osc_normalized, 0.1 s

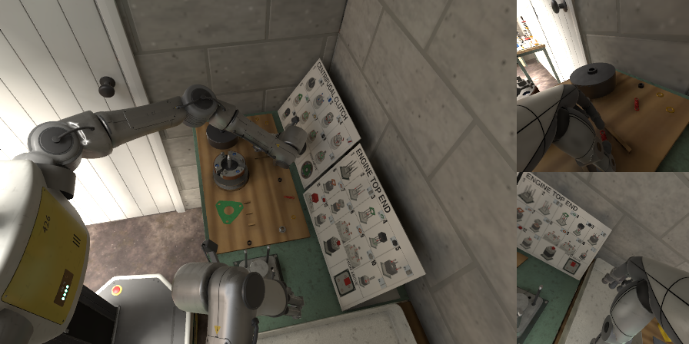R 553 -97 311, 0 0 -100, 100 0 0, 104, tips 9 -10 133, 25 112 135, 7 113 135, -11 113 131. L 618 576 29, 10 41 -91, 97 -24 -1, 10, tips 17 -32 122, 18 -69 124, 7 -47 80, -11 -43 72. Base. Camera 511 -262 1041, 6 57 -82, 100 -7 2

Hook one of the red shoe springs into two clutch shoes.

[0.000, 0.000, 0.000, 0.000, 0.000, 0.000, -1.00, 0.000, 0.000, 0.000, 0.000, 0.000, 0.000, 0.000, 0.000, 0.000, 0.000, 0.000, 0.000, 0.000, 0.000, -0.039, -0.001, 0.001, 0.014, 0.80, 0.000, 0.000, 0.000, 0.000, 0.000, 0.000, 0.000, 0.000, 0.000, 0.000, 0.000, 0.000, 0.000, 0.000, 0.000]
